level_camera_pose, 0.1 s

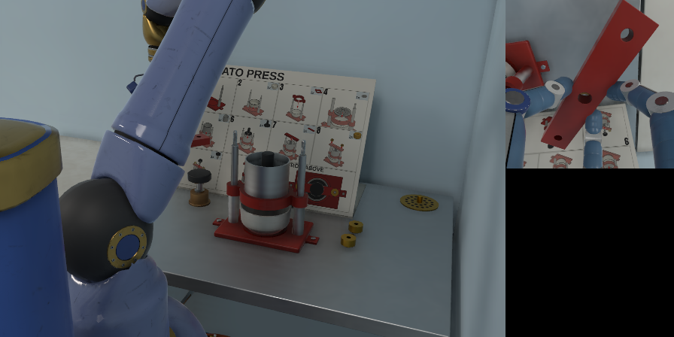R -155 340 1002, 0 100 0, -54 0 84, 33, tips 0 -26 148, 19 15 147, -18 16 147. Base. Camera 510, 1 37 93, 100 -3 0
R461585501500600500446500584033t500500500i500500500m500500500 B500500500

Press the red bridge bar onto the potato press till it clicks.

R473574500501600500472501596019t500528486i496481494m503481495
